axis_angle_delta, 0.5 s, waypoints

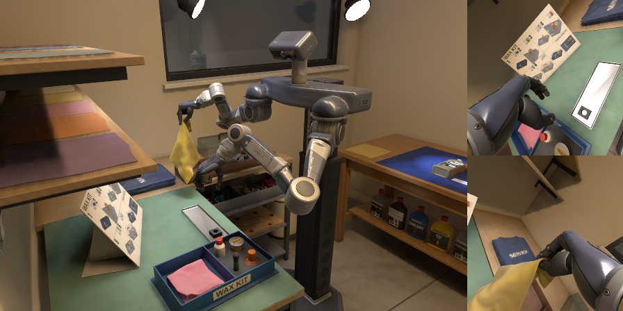R 356 -452 1176, 22 -32 -92, 56 -73 39, 0, tips 13 38 125, 26 48 125, 4 51 126, -10 43 56, -22 42 51. L 459 6 1040, 0 0 -100, -85 53 0, 40, tips 15 -19 124, 24 -74 126, 7 -75 125, -10 -40 66, -21 -39 59. Base. Camera 955 988 1576, -49 -80 -35, -85 53 -3

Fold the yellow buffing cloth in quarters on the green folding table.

right position: 6.8 6.1 0.4; rotation: 0.36 0.28 0.89 10.2; thumb: 0.5 2.6 -1.0; index: -0.6 -1.2 -0.5; middle: 0.1 -1.3 -0.7; ring: 0.0 0.0 0.0; little: 0.1 -0.1 0.0
left position: 0.0 0.0 0.0; gripper: 4.0; thumb: 0.0 0.0 0.0; index: 0.0 0.0 0.0; middle: 0.0 0.0 0.0; ring: 0.0 0.0 0.0; little: 0.1 0.0 0.0
base: 0.0 0.0 0.0
